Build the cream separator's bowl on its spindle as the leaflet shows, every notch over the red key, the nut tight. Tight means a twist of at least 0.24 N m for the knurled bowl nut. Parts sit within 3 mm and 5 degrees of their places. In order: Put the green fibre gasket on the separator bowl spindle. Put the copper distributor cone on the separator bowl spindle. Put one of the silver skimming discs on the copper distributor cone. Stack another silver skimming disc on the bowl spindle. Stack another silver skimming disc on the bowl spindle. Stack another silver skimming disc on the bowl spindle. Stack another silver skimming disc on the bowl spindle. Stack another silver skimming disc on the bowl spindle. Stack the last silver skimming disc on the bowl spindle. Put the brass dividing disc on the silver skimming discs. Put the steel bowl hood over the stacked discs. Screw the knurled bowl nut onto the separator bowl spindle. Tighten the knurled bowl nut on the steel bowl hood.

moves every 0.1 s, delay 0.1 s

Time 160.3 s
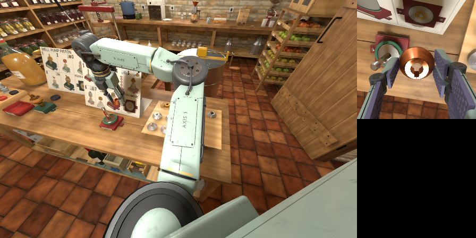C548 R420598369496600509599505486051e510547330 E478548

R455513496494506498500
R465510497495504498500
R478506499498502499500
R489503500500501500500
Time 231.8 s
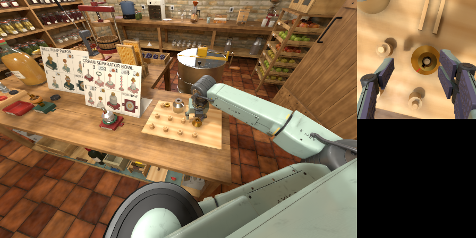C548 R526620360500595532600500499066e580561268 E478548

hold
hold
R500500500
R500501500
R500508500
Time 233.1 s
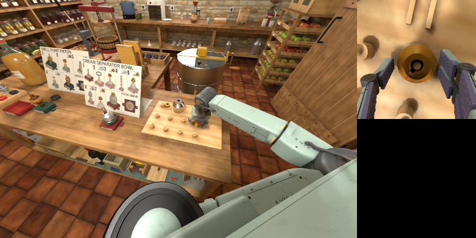C548 R529632360501595532600500497066e582566268 E478548

R500499499500500500484
hold
R500500500
hold
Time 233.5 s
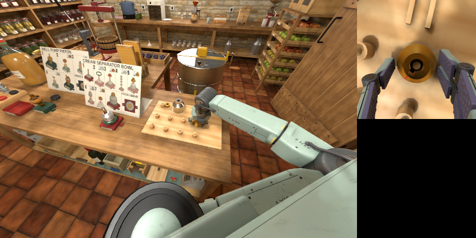C548 R529632360501595532600500497061e582566268 E478548

hold
hold
hold
hold
R500491500
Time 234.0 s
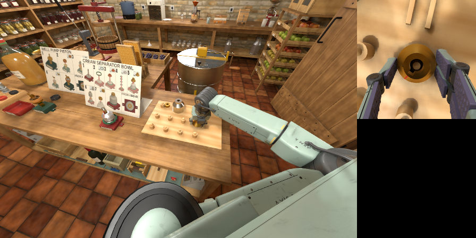C548 R529632360501595532600500497056e582566268 E478548

R498481500
R488472501500499500500
R474470501500497500500
R459475502500496500500
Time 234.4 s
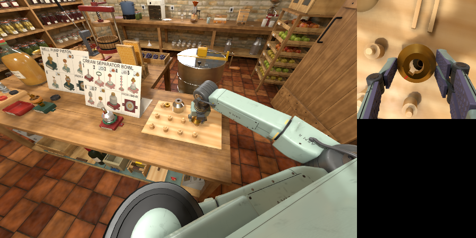C548 R525623360500595533600500498056e581563268 E478548

R449484502500495500500
R445488503500495500500
R446488503500494500500
R444488502500494500500
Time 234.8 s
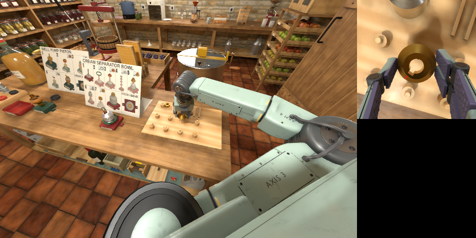C548 R504616361499595532600500505056e575556281 E478548

R444488502500495500500
R445488502500495501500
R444488502500494501500
R444488502501494500500
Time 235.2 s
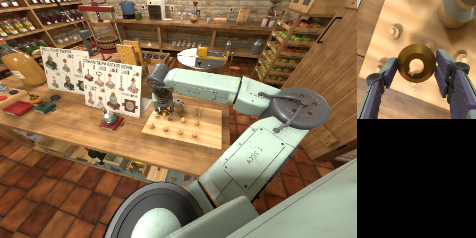C548 R478610363496595532599500514056e561550301 E478548

R446488503501495500500
R445488502500494501500e464504535
R445488502500494501500e462513536
R444489502500494501500e458507532
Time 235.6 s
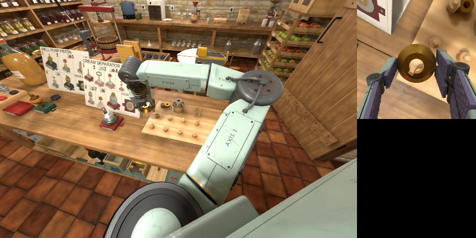C548 R455606364493595531597500522056e545550316 E478548

R444488503500495500500e454496526
R445489502501495500500e454495522
R445490502501495501500e453496519
R444494502501494501500
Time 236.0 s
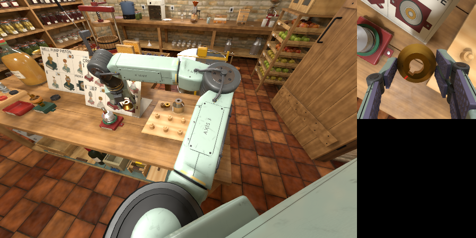C548 R431601365491595531596500529056e525549326 E478548

R444498502501494500500
R447504502501495500500
R452507503500495501500
R464507502500496501500
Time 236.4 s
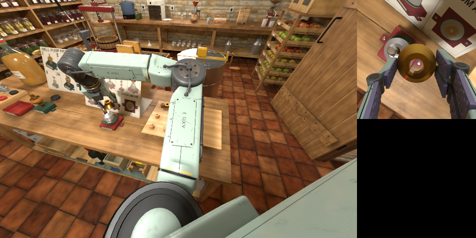C548 R411602366489595530593499536056e509549331 E478548

R477505501
R488503501501499501500
hold
hold
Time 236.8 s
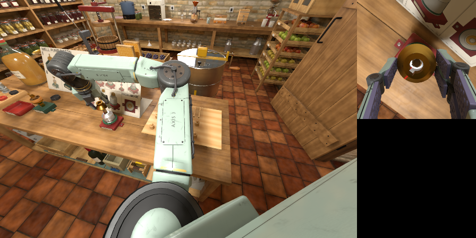C548 R402604366488595530592500539056e499551333 E478548

hold
R500505500
R500511500
R500515500
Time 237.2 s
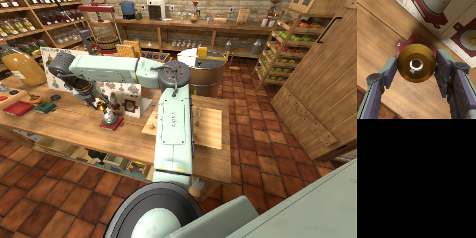C548 R402605366487595530592500539056e499551333 E478548

R500515500
R501514500
R501514500
R500514500
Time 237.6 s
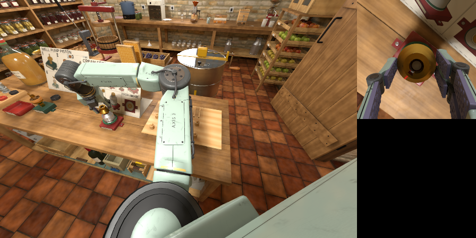C548 R402612366487595530592500539056e500555334 E478548

R500514499
R500512499
R500509500
hold
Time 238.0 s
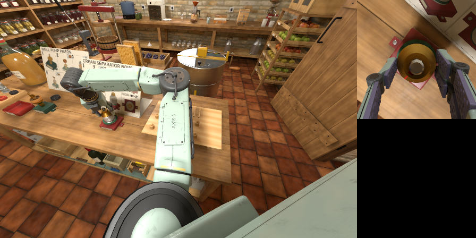C548 R402617366487595530592500539056e500557334 E478548

R500501500
hold
hold
R500501500500500500510
hold
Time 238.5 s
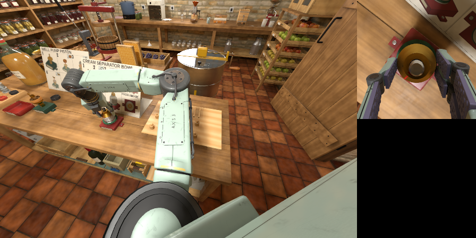C548 R402618366487595530592500539056e500557334 E478548

R500500500
hold
hold
hold
